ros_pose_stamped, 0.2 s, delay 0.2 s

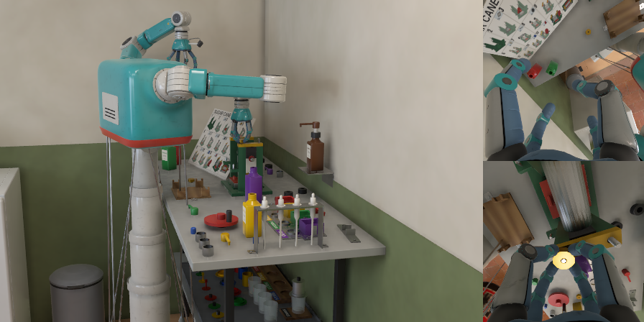R 371 -95 220, 1 1 -100, 19 -98 -1, 23, tips 0 -18 122, 18 0 122, 0 19 122, -18 0 122. L 309 348 479, -1 0 -100, -1 -100 0, 38, tips 0 25 123, 63 0 123, 0 -27 123, -63 0 123. Base. Camera -792 -2230 646, 47 86 -21, 88 -48 0
right_pose: {position: {x: 0.3709, y: -0.0947, z: 0.2200}, orientation: {x: -0.996, y: -0.093, z: -0.003, w: 0.004}}
right_gripper: {position: 0.0227}
right_thumb: {thumb_x: 0.0000, thumb_y: -0.0176, thumb_z: 0.1224}
right_index: {index_x: 0.0181, index_y: 0.0000, index_z: 0.1225}
right_middle: {middle_x: 0.0000, middle_y: 0.0186, middle_z: 0.1223}
right_ring: {ring_x: -0.0180, ring_y: 0.0000, ring_z: 0.1224}
left_pose: {position: {x: 0.3094, y: 0.3478, z: 0.4791}, orientation: {x: 1.000, y: -0.005, z: -0.004, w: 0.000}}
left_gripper: {position: 0.0381}
left_thumb: {thumb_x: 0.0000, thumb_y: 0.0250, thumb_z: 0.1231}
left_index: {index_x: 0.0628, index_y: 0.0000, index_z: 0.1235}
left_middle: {middle_x: 0.0000, middle_y: -0.0265, middle_z: 0.1230}
left_ring: {ring_x: -0.0632, ring_y: 0.0000, ring_z: 0.1228}
base: {forward: 0.0000, left: 0.0000, turn_left: 0.000}

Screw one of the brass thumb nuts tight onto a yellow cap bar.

right_pose: {position: {x: 0.3713, y: -0.0943, z: 0.2189}, orientation: {x: -0.994, y: -0.108, z: -0.003, w: 0.004}}
right_gripper: {position: 0.0320}
right_thumb: {thumb_x: 0.0000, thumb_y: -0.0237, thumb_z: 0.1225}
right_index: {index_x: 0.0245, index_y: 0.0000, index_z: 0.1229}
right_middle: {middle_x: 0.0000, middle_y: 0.0246, middle_z: 0.1227}
right_ring: {ring_x: -0.0240, ring_y: 0.0000, ring_z: 0.1228}
left_pose: {position: {x: 0.3100, y: 0.3479, z: 0.4789}, orientation: {x: 1.000, y: -0.005, z: -0.004, w: 0.000}}
left_gripper: {position: 0.0378}
left_index: {index_x: 0.0635, index_y: 0.0000, index_z: 0.1228}
left_middle: {middle_x: 0.0000, middle_y: -0.0271, middle_z: 0.1231}
left_ring: {ring_x: -0.0635, ring_y: 0.0000, ring_z: 0.1230}
base: {forward: 0.0000, left: 0.0000, turn_left: 0.001}
